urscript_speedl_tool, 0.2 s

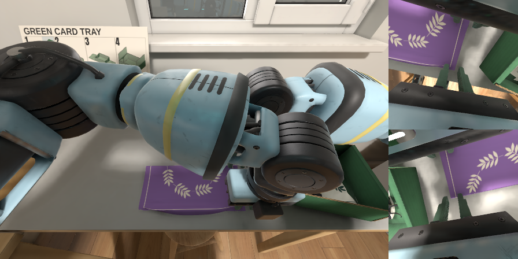R 112 342 210, -2 100 0, -100 -2 0, 23. L 112 348 110, -2 100 5, 100 2 1, 22. Base. Head 0 46. Camera 1152, 0 72 70, 100 0 0

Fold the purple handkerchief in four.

speedl(in_tool([-0.003, 0.004, 0.035, 0.00, 0.00, 0.00]), a=5) # right
rq_move(203) # right
speedl(in_tool([-0.007, 0.000, 0.020, -0.04, 0.00, 0.00]), a=5) # left
rq_move(204) # left
set_base([0.000, 0.000, 0.00])
set_head([0.00, 0.00])
